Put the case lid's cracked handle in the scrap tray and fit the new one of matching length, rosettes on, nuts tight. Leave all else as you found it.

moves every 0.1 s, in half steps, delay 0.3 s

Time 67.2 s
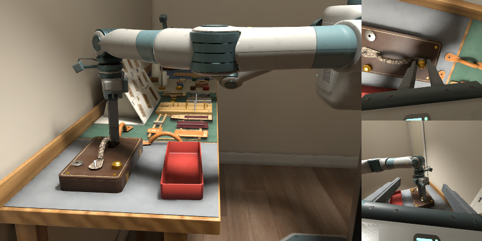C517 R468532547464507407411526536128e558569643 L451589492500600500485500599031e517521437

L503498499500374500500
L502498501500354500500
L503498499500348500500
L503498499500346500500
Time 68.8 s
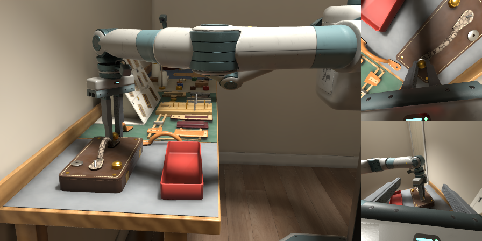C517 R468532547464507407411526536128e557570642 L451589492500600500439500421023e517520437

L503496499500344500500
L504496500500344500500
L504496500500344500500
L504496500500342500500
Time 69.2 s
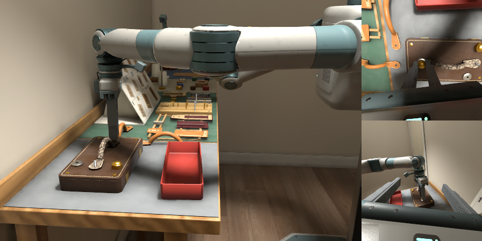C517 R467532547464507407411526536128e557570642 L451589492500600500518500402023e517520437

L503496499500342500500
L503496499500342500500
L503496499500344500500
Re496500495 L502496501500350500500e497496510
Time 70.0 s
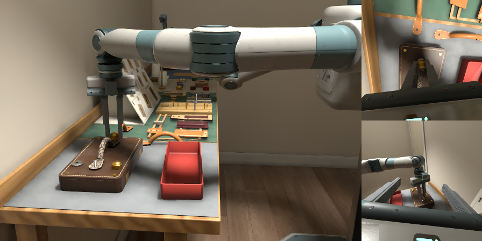C517 R468532547464507407411526536128e557570642 L451589491500600500597500526023e517521437

hold
hold
L502496501500546500510
L502496501500592500507
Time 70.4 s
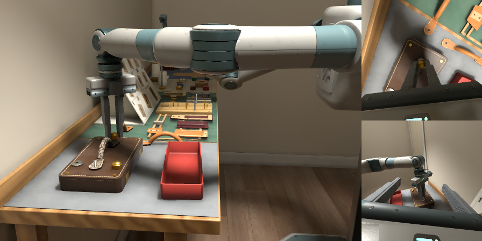C517 R468532547464507407411526536128e557570642 L451589491500600500585500552023e517520437

L503498499500632500500
L503500499500648500500
L504500497500654500500
L503498499500656500500
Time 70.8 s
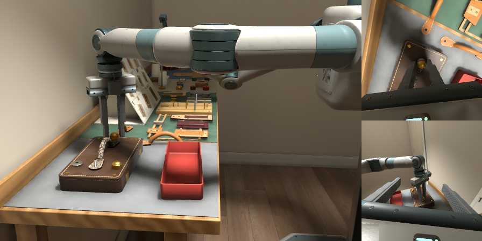C517 R468532547464507407411526536128e557570642 L451588492500600500593500537032e517520437

L503498499500656500500
L503498499500656500500
L503498499500656500500
L503498499500656500500
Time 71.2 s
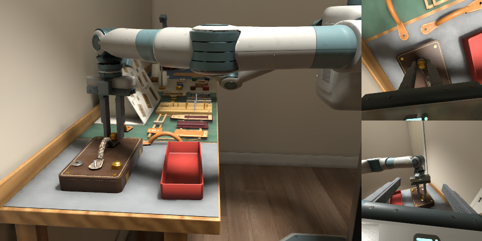C517 R468532547464507407411526536128e557570642 L451589492500600500591500459030e517520437

L503498499500656500500
L502498501500658500500
L502498501501658498500
L502498501501658498500
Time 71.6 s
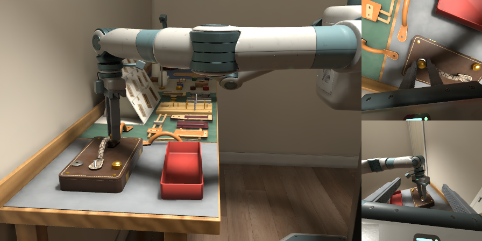C517 R468532547464507407411526536128e557570642 L451589491500600500522500402030e517521437

L503498499500656500500
L503498499502656501500
L503498499502656501500
L503498499500656500500
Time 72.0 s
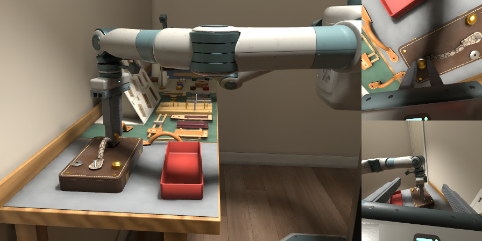C517 R468532547464507407411526536128e557570642 L451589492501600500451500413030e517521437

L503498499500658500500
L502498501500658500500
L502498501500658500500
L503498499500656500500
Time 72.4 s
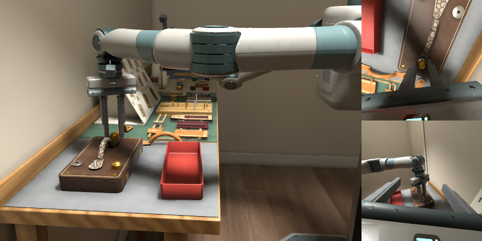C517 R468532547464507407411526536128e557570642 L451589491500600500401500487030e517521437

L503498499500656500500
L503498499500656500500
L503498499500656500500
L503498499500650500500
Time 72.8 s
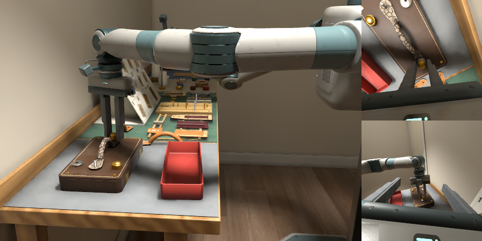C517 R468532547464507407411526536128e557570642 L451589492500600500417500556030e517521437

L503498499500612500500
L502498501500558500481
L502498501500482500500e498496508
L502496501500418500500
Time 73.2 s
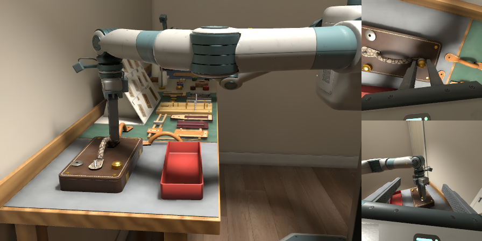C517 R468532547464507407411526536128e557570642 L451589492500600500485500599030e517521437

L502496501500376500500
L503496499500354500500
L503496499500348500500
L503496499500344500500
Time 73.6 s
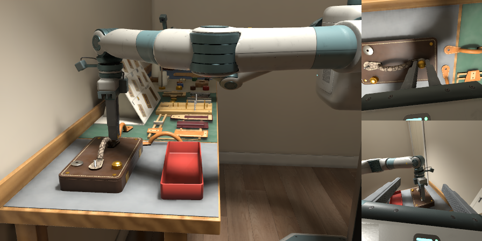C517 R468532547464507407411526536128e557570642 L451589492500600500487500599024e517521437

L503496499500344500500
L503496499500342500500
L503496499500342500500
L503496499500342500500
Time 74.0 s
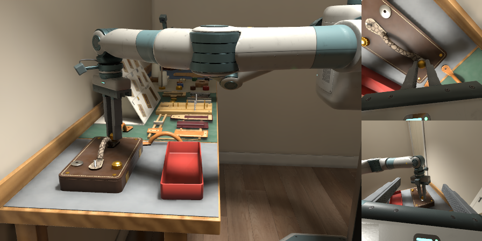C517 R467532547464507407411526536128e557570642 L451589492500600500420500560024e517521437

L503496499500344500500
L503496499500344500500
Re496500498 L503496499500344500500e497496510
L503496499500342500500
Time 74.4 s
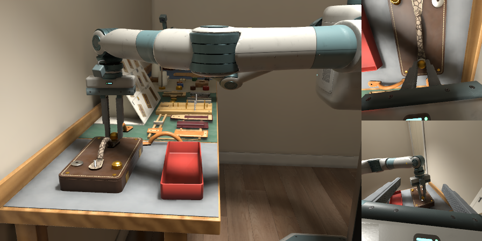C517 R467532547464507407411526536128e557570642 L451589492500600500402500481024e517521437

L503496499500342500500
L503496499500342500500
L503496499500344500500
L504496500500344500500
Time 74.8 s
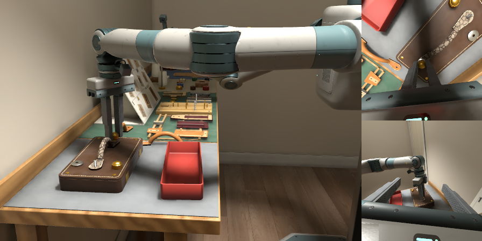C517 R468532547464507407411526536128e557570643 L451589492500600500439500421024e517521437

L504496500500342500500
L504496500500342500500
L504496500500342500500
L504496500500344500500
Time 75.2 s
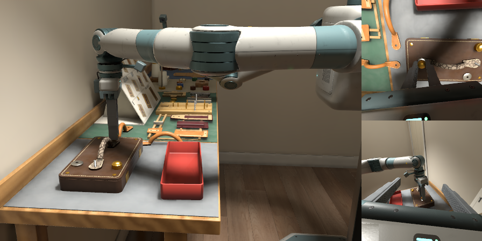C517 R467532547464507407411526536128e557570643 L451589491500600500527500404024e517520437

L504496500500344500500
L502496501500344500500
Re497500496 L502496501500342500500e497496510
L502496501500350500500
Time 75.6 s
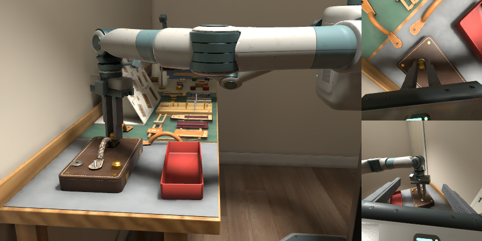C517 R467532547464507407411526536128e557570643 L451589491500600500590500456024e517521437

L502496501500388500500
L502496501500434500500
hold
hold
